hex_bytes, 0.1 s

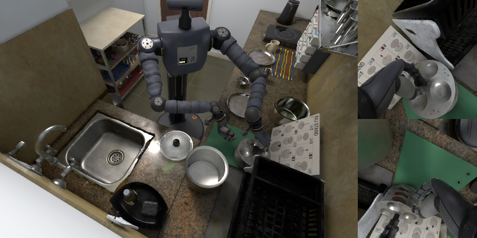R 327 912 520, 75 20 -63, -15 98 13, 18, tips 15 30 124, 21 64 126, 4 63 125, -13 64 122, -28 66 109. L 431 874 440, 0 100 0, -76 0 66, 26, tips 16 -28 125, 24 -70 126, 6 -68 125, -10 -40 66, -21 -39 59. Base. Camera 1028, 1 81 59, 100 -1 0

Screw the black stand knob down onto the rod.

800800800800800800D018008008008008008008008008008008008008008008007FB8078058007FCA3AE718077D17D67F880E7F17FE81D7F4800800800800800800800800800
